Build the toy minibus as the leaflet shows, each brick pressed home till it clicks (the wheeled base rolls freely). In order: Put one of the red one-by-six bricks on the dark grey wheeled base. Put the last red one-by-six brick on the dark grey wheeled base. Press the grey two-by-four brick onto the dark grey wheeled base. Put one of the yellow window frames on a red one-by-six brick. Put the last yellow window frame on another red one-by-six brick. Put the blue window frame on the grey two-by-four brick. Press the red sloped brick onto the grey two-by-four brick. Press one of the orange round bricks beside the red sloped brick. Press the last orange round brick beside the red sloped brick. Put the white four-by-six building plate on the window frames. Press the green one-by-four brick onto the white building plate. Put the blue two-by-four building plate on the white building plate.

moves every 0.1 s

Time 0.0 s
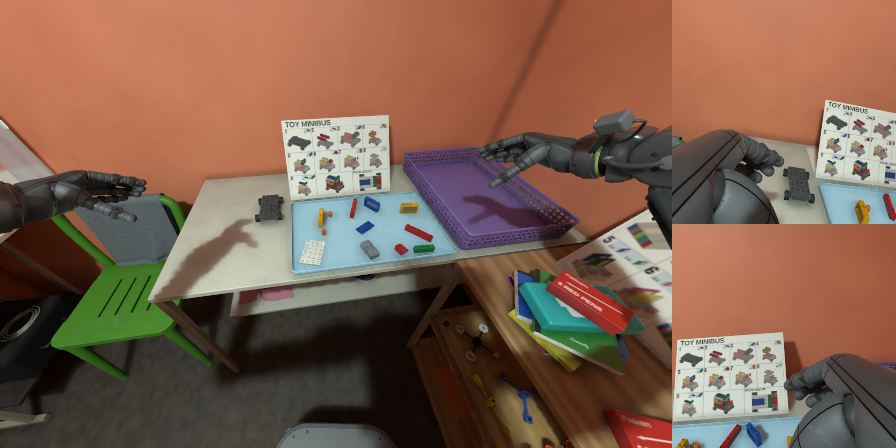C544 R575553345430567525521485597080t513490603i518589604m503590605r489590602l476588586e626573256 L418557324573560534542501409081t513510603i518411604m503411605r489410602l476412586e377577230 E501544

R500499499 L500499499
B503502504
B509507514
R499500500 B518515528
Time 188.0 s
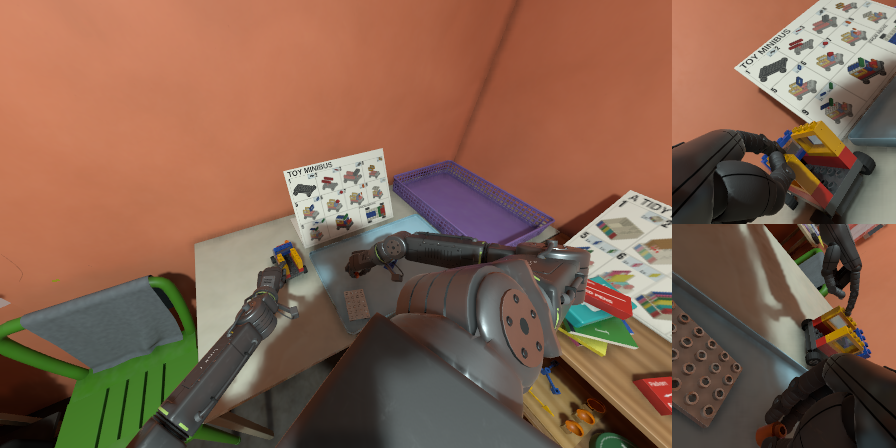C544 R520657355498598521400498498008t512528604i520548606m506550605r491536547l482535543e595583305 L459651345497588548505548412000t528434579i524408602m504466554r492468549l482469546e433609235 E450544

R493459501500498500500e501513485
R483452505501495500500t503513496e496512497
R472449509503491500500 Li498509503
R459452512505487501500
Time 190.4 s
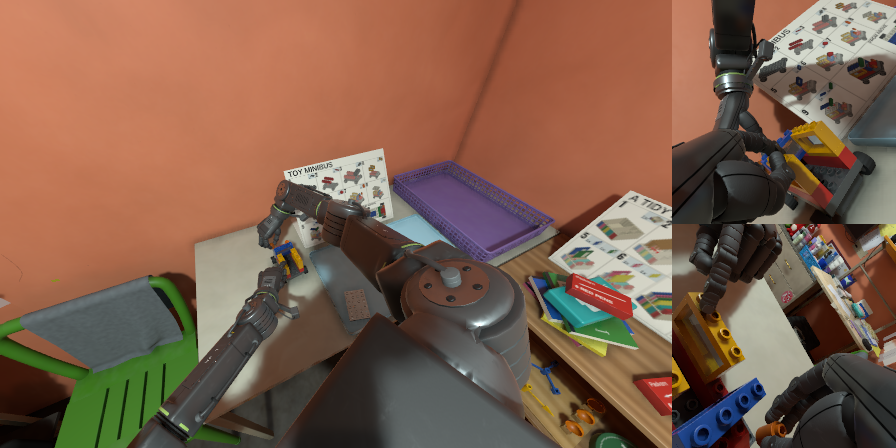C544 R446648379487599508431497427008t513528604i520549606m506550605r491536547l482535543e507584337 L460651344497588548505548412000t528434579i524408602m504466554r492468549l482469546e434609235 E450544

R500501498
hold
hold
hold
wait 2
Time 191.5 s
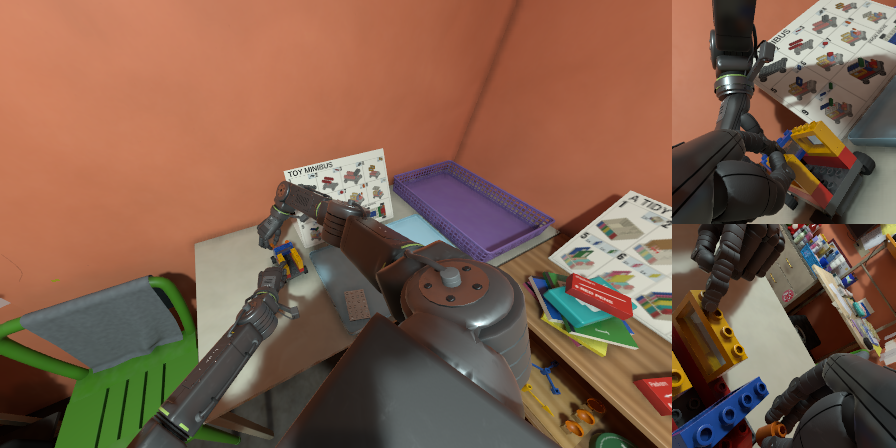C544 R446649379487599509431498427008t513528604i520548606m506550605r491536547l482535543e508584337 L460651344497588548505548412000t528434579i524408602m504466554r492468549l482469546e434609235 E450544

Li499509503
hold
hold
R503500498499501499500
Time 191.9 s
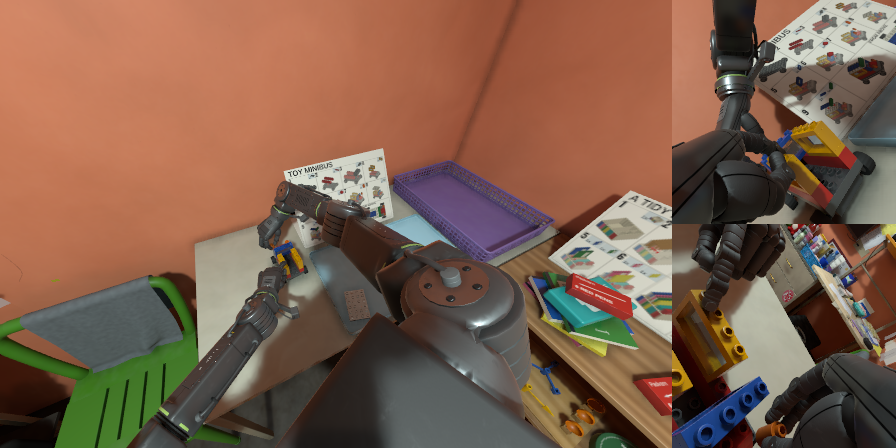C544 R446649379487599508431497427008t513528604i520548606m506550605r491536547l482535543e508584337 L460651344497588548505548412000t528434579i524408602m504466554r492468549l482469546e434609235 E450544

R505500498497501498500
R506501498496501497500
R505500497496500497500e468484491
R504500496
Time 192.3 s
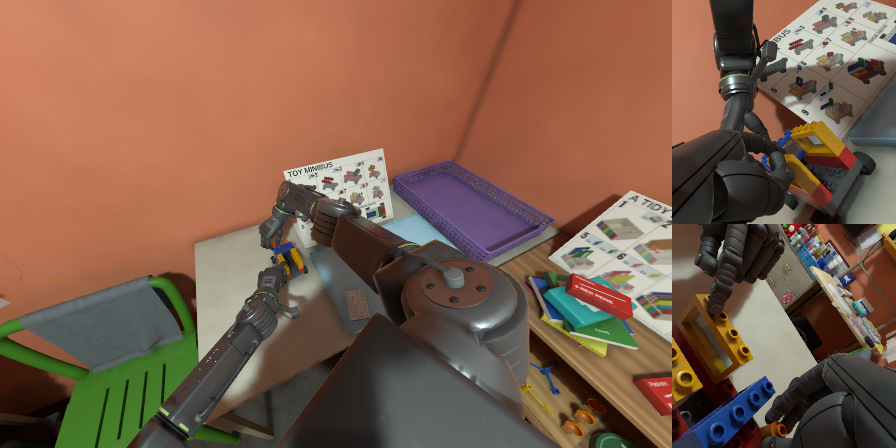C544 R448649379490599505431496428008t513528604i520548606m506550605r491536547l482535543e503582336 L459651344497588548505548412000t528434579i524408602m504466554r492468549l482469546e434609235 E450544

Rt503512496
R502501496e499501499
R502501496e502503500
hold
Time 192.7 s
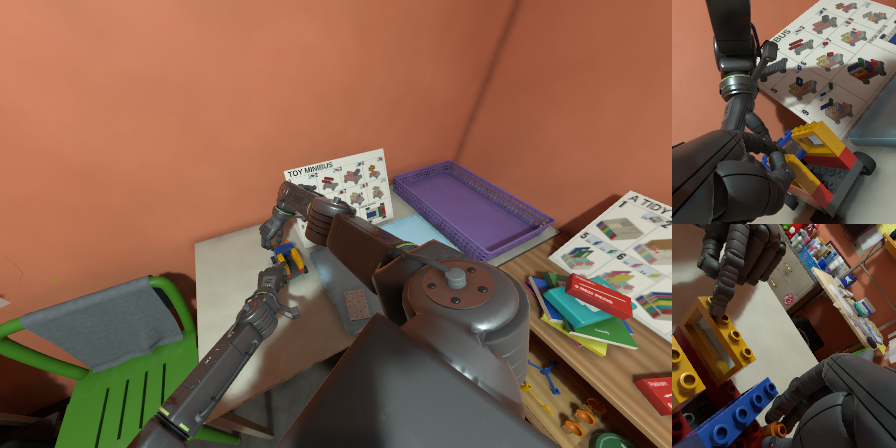C544 R448650378491599504431496428008t513528604i520548606m506550605r491536547l482535543e500581335 L460651344497588548505548412000t528434579i524408602m504466554r492468549l482469546e434609235 E450544

hold
hold
Li498508502
hold
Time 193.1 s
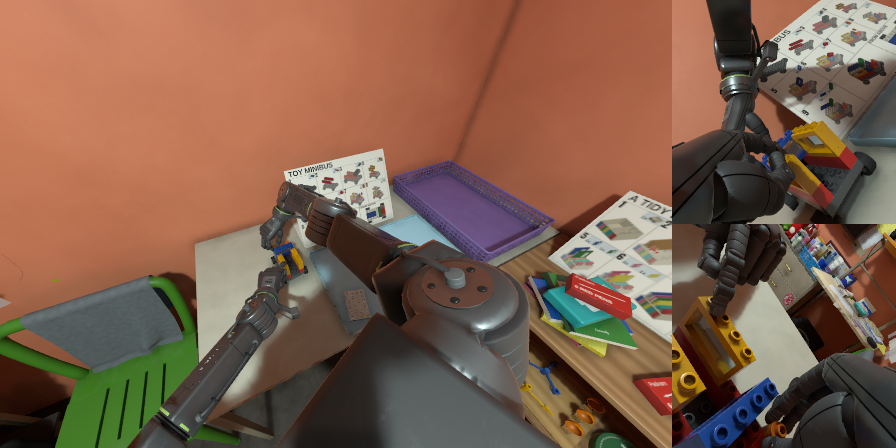C544 R448650378491599504431496428008t513528604i520548606m506550605r491536547l482535543e500581335 L460651345497588548505548412000t528434579i524408602m504466554r492468549l482469546e434609235 E450544

hold
hold
R501499497e505504502
R501498497e509505503 Li498507502
R501498497499500502500e506503502
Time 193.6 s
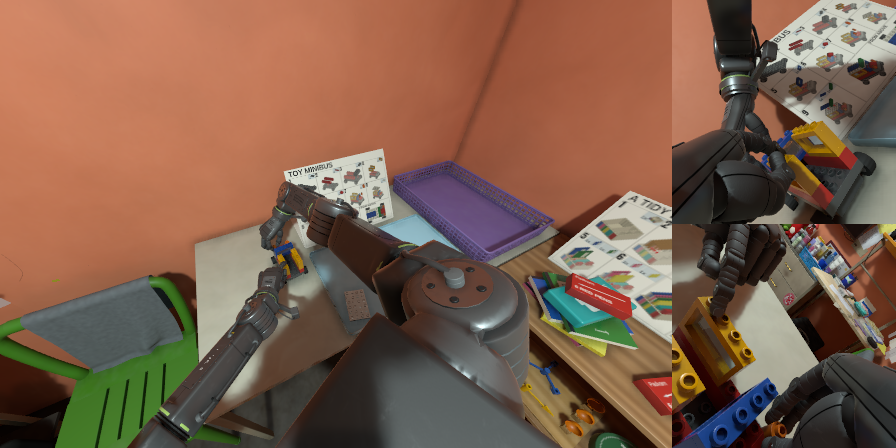C544 R448650378491600504431497428008t512528604i520548606m506550605r491536547l482535543e501582335 L460651345497588548505548412000t528434579i524408602m504466554r492468549l482469546e434609235 E450544

R501498498499500503500e499500500
R501499498499500503500e496499499
R501500497t503510498m500496499e496499499
R502501496
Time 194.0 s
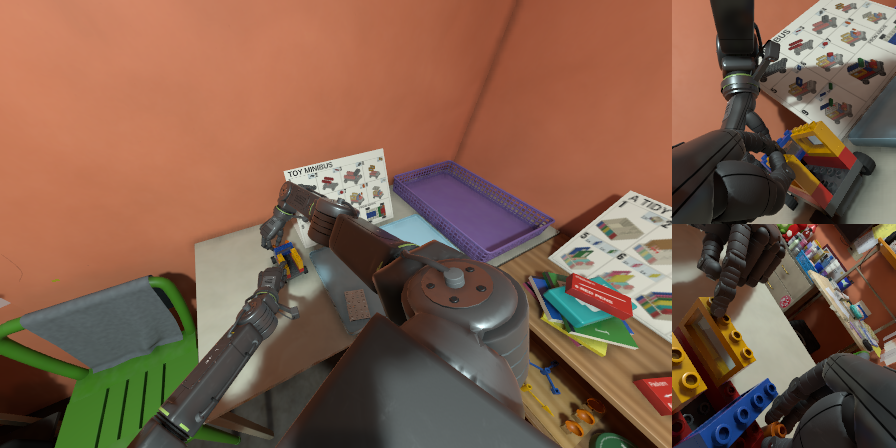C544 R448650378488599503431494428008t513528604i520548606m506550605r491536547l482535543e501582335 L460651344497588548505548412000t528434579i524408602m504466554r492468549l482469546e434609235 E450544

R502502496t503511497
Rt504512496m499496498 Li499507503
hold
hold
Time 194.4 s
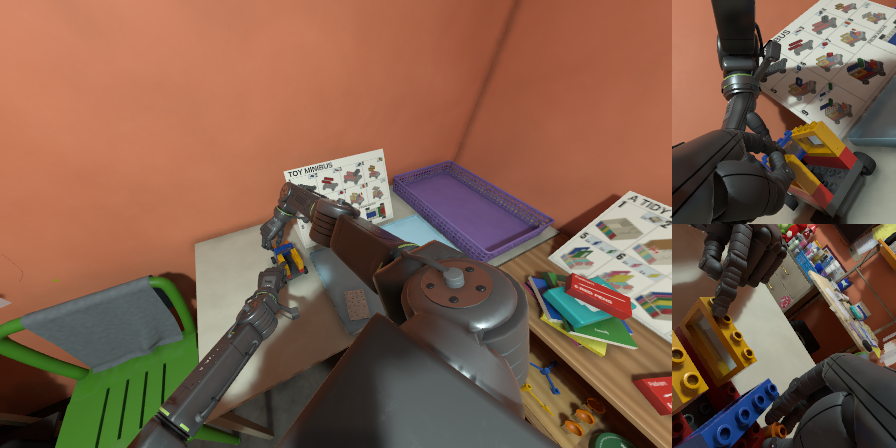C544 R448650378488599503431494428008t512528605i520548606m505550605r491536547l482535543e502582336 L459651345497588548505548412000t528434579i524408602m504466554r492468549l482469546e434609235 E450544

hold
R501500497 Li498506502
R501499497
hold
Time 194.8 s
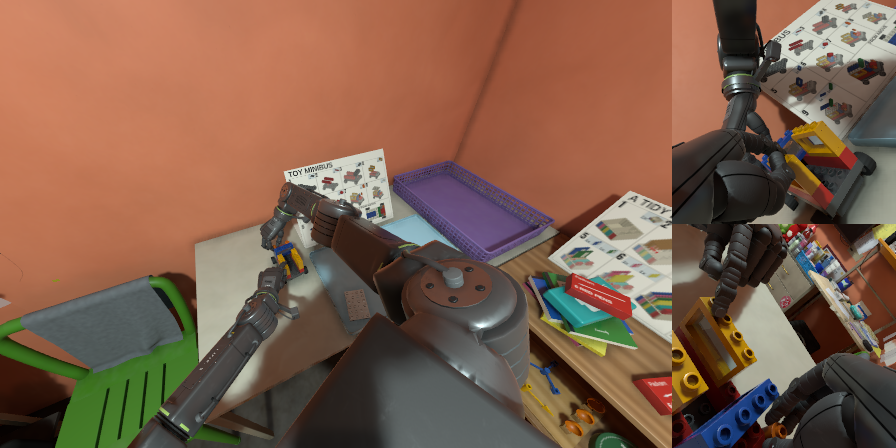C544 R449650378488599503431494428008t511528604i520548606m505550605r491536547l482535543e503583336 L460651345497588548505548412000t528434579i524408602m504466554r492468549l482469546e434609235 E450544

R501499497501500499500 Li498505502
R501500497
R501501498 Li498505501
R501502498 Li498505501
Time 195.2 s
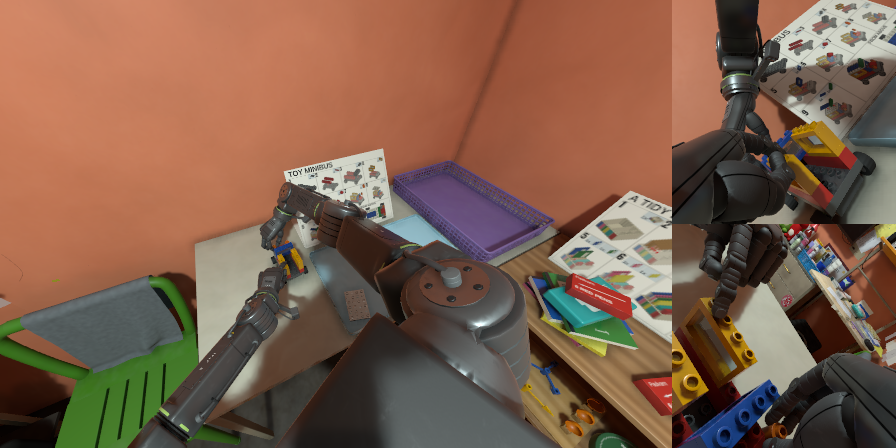C544 R449650378489599504431495428008t511528604i520548606m505550605r491536547l482535543e505584336 L460651344497588548505548412000t528434579i524408602m504466554r492468549l482469546e434609235 E450544

R501503498
R500503498 Li498506502
hold
R500502497
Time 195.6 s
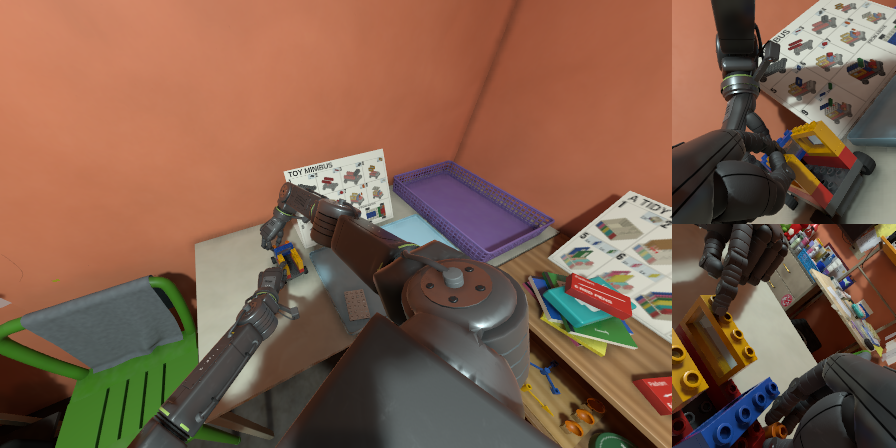C544 R448650378489599504431495428008t511528604i520548606m505550605r491536547l482535543e502582336 L459651345497588548505548412000t528434579i524408602m504466554r492468549l482469546e434609235 E450544

hold
R501502496t506512496i498491496e508506501
R502502495e516510503
hold
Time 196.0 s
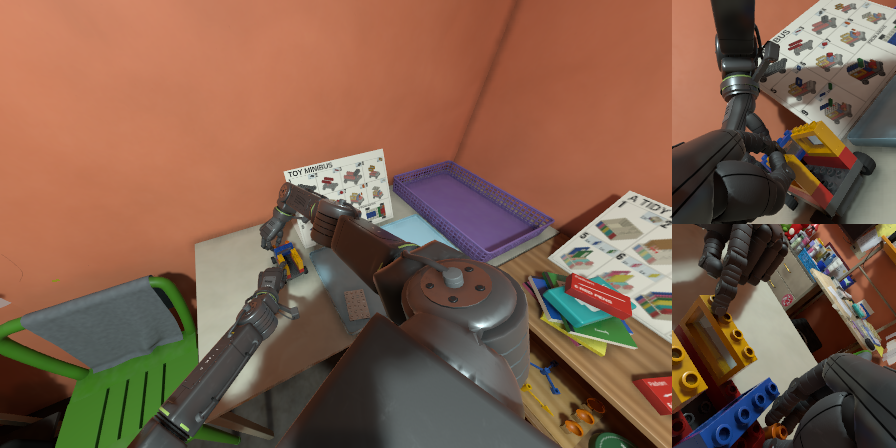C544 R448650378489599504431496428008t511527604i520547605m505550605r491536547l482535543e503583336 L460651345497588548505548412000t528434579i524408602m504466554r492468549l482469546e434609235 E450544

R503502497
R502502499
hold
R501502499e484494496
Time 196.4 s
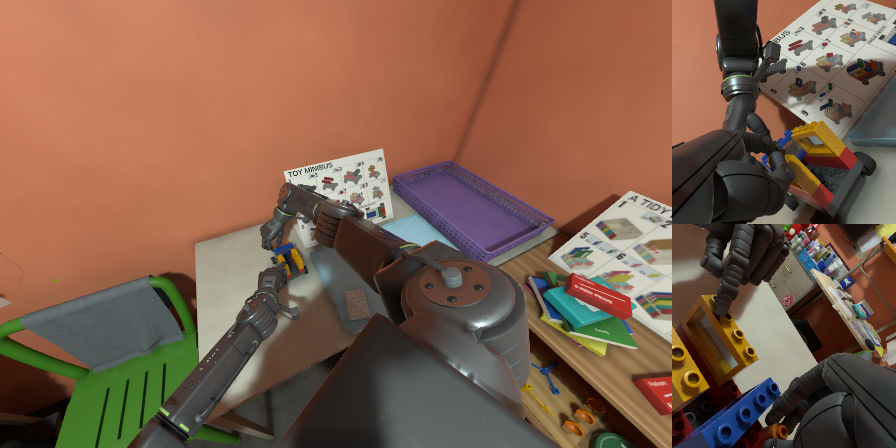C544 R448650378489599504431495428008t511528604i519547605m505550605r491536547l482535543e504583336 L460651345497588548505548412000t528434579i524408602m504466554r492468549l482469546e434609235 E450544

R500503498e490496496
R500503497e493498497
R500504496e496501498
R501504496e497501498
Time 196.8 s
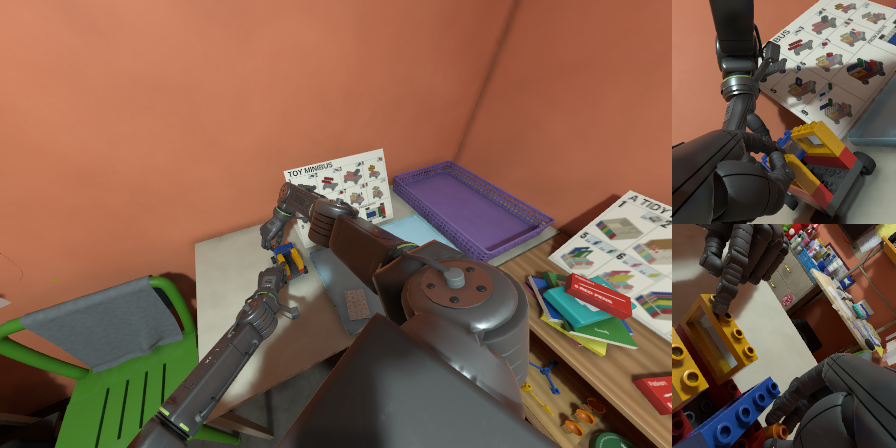C544 R448650378489599504431495428008t511528604i519547605m505550605r491536547l482535543e501582336 L459651345497588548505548412000t528434579i524408602m504466554r492468549l482469546e434609235 E450544

R501505496e496501498
R502505497e495500497
R502505497e494500497
Re501503499
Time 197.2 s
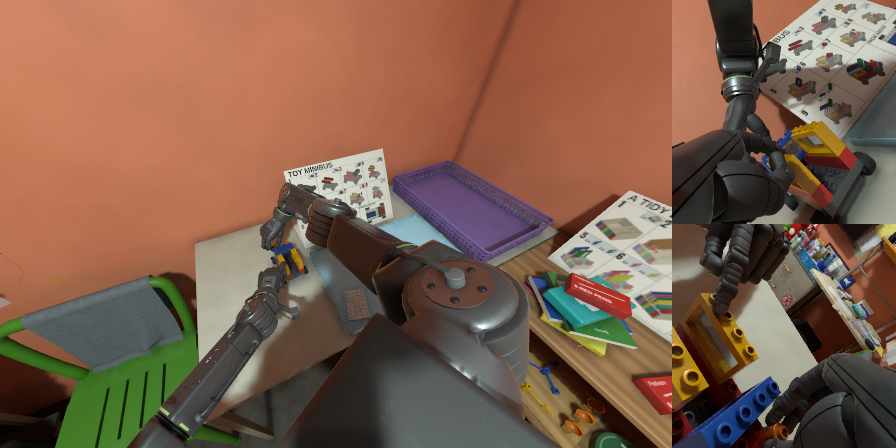C544 R448651378489599504431495428008t510528604i519547605m505550605r491536547l482535543e499582335 L459651345497588548505548412000t528434579i524408602m504466554r492468549l482469546e433609235 E450544

Re508506501
hold
hold
Rt508513497i499493498 Li498505501
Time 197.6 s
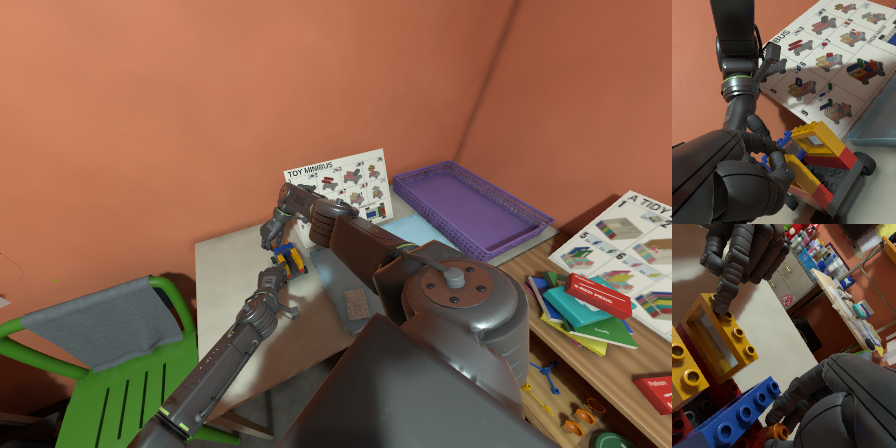C544 R448651378489599504431495428008t510528604i519547605m505550605r491536547l482535543e501582336 L459651345497588548505548412000t528434579i524408602m504466554r492468549l482469546e433609235 E450544

hold
hold
Li498506502
Li498505502
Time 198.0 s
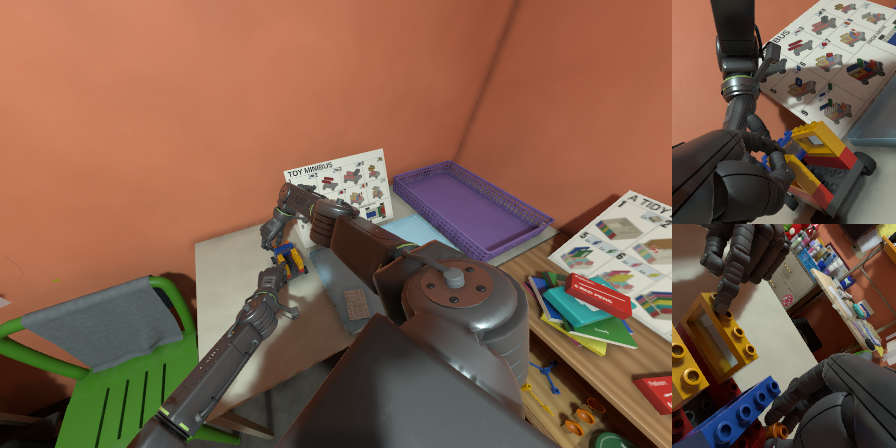C544 R448651378489599504431495428008t510528604i520547605m505551605r491536547l482535543e502582336 L459651345497588548505548412000t528434579i524408601m504466554r492468549l482469546e433609235 E450544

Rt507510497i498493497
R501504497t503504499i499498499m500498499
R501503497t500499500i500501500m500501500e494499497 Li498506502
Rt500499500i500501500e490496496 Li498506502
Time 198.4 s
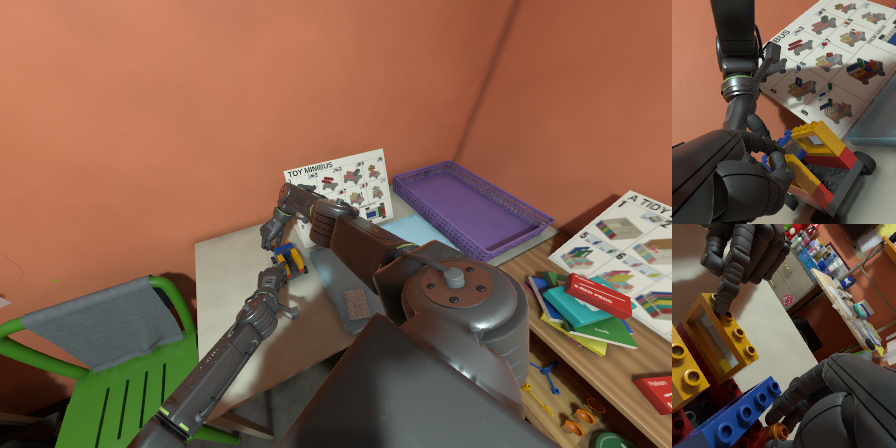C544 R448651378489599504431495428009t509528604i520548605m505551605r491536547l482535543e501582336 L459651345497588548505548412000t528434579i524408602m504466554r492468549l482469546e433609235 E450544

R501502498t501498500i500502500m500502500 Li498506502
R501501498t502497500i500503500m500502500
R501499498t503496500i500504500m500503500e509505502
R501494498t504496501e520508506
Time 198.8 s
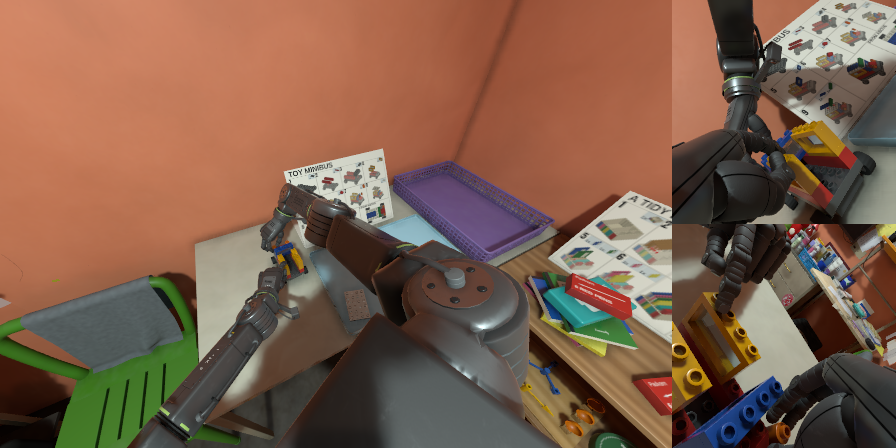C544 R448651378489599504431495428014t508526604i520551605m505554605r491536547l482535543e500582335 L460651345497588548505548412000t528434579i524408602m504466554r492468549l482469546e434609235 E450544

R501488498t504496501i500501500m500501500e528508508 Li498506503
R502485497m500499500e527505509
R502485496t501500500i500502500r500500501l500500501
R501489496t501501500r501497503l500499503 Li499506502
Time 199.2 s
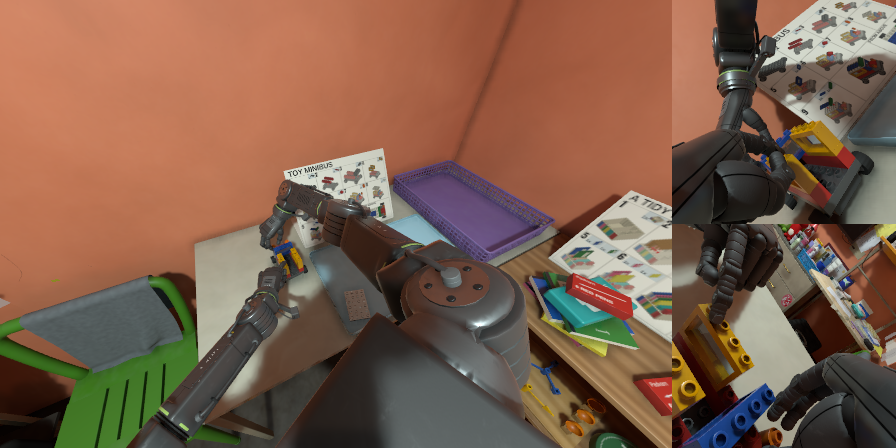C544 R449648378489599504431496428018t511522604i520552605m505554605r491536547l482535543e509584338 L460651344497588547505547412000t528434579i523407602m504466554r492468549l482469546e434609234 E450544

Rt501502500r500498505 Li499505502
Rm501500500r500499503l501498505
Rr500500502l500500503
R501498498r500501503
